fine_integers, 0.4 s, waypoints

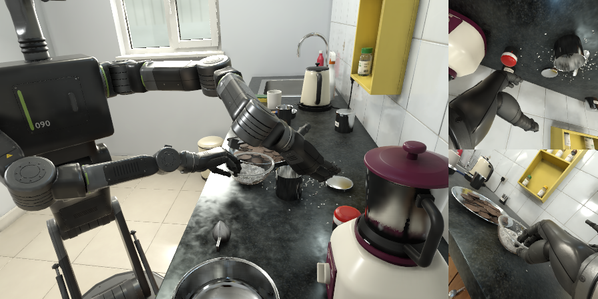R 324 404 960, 11 57 -82, 15 80 58, 0, tips 17 40 124, 28 53 125, 4 56 125, -11 63 121, -28 53 109. L 579 488 1102, -19 98 -9, -51 -2 86, 96, tips 15 12 123, 21 -105 124, 4 -106 125, -13 -106 121, -28 -104 102. Camera 980 -40 1410, -76 50 -42, 57 82 -6
32396,40419,95997,2670,29302,9276,0,1671,4017,12407,2779,5308,12521,410,5632,12478,-1133,6345,12105,-2786,5318,10938,57935,48768,110169,-7708,20279,19464,9600,1541,1191,12272,2087,-10492,12431,394,-10643,12528,-1271,-10556,12139,-2847,-10402,10246

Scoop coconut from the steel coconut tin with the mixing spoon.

32347,40402,96006,2645,29300,9309,12,1700,6606,11168,1996,3494,11616,440,4928,12123,-1150,6051,12008,-2783,5335,10943,56376,49150,110989,-11892,20005,17445,9600,1558,1231,12258,2085,-10591,12408,401,-10668,12516,-1267,-10685,12118,-2843,-10439,10242
